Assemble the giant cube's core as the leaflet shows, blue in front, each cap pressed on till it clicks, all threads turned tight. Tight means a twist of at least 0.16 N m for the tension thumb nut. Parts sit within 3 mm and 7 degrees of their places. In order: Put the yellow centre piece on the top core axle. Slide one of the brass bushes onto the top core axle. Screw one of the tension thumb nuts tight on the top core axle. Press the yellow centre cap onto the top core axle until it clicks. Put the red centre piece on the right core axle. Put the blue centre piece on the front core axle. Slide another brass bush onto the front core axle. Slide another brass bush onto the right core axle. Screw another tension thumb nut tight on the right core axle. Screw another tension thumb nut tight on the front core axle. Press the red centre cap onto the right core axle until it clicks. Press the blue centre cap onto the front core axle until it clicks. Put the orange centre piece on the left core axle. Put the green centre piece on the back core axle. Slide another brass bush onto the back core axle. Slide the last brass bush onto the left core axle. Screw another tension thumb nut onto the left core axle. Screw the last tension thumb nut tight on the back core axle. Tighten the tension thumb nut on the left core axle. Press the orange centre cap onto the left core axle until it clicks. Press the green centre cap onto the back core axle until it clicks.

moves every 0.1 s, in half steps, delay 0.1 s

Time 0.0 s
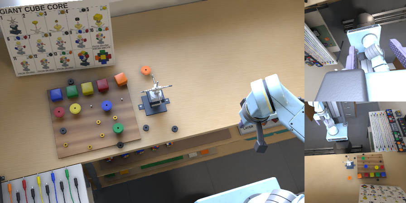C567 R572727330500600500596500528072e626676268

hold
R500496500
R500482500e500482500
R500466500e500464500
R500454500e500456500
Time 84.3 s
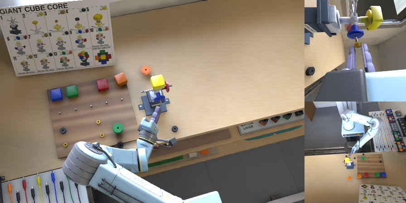C567 R520798370537485592475403494015e463735304

R500500502502500500500
hold
hold
hold
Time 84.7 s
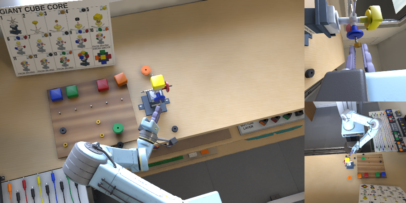C567 R520798371537484591475403493015e463737304

hold
hold
hold
hold
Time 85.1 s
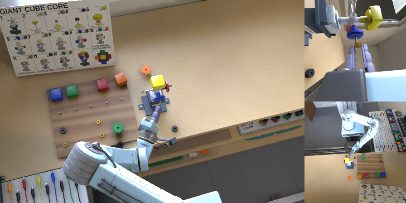C567 R520798371537484591475403493015e463737304

hold
hold
R510500502
R519500508
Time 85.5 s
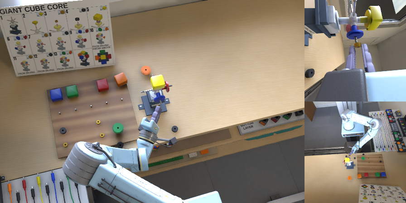C567 R520798371537484591475403493015e463737304

R518500510
R510500510
R504500511
R500500510
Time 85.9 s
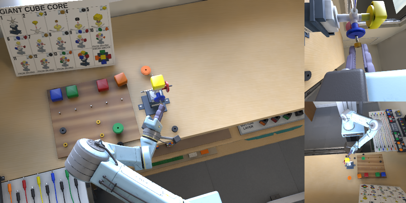C567 R523798373537484591475403493015e464738307

R498500510
R498500510
hold
hold
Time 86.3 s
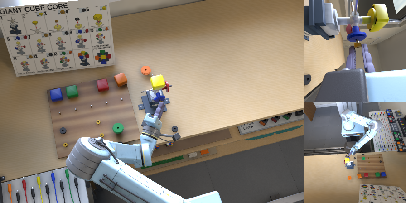C567 R523798375537484591475403493015e465738308

hold
hold
R499504506508498502500
R499506514515496505500
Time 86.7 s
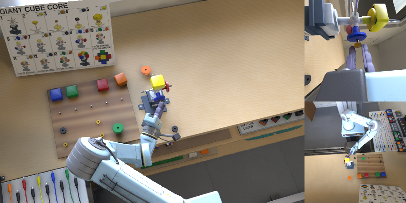C567 R523798375537483591475403492015e465738308

R499506516511496504500
R499506514
R500504512
R500504508494502499500
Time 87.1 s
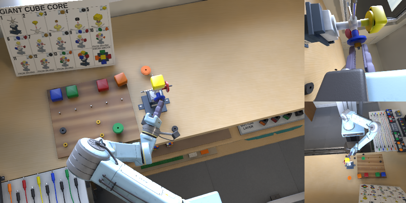C567 R522798377536477591478404484015e464742309

R501500504488504498500
R500498502484504497500
R500498502488502498500
hold
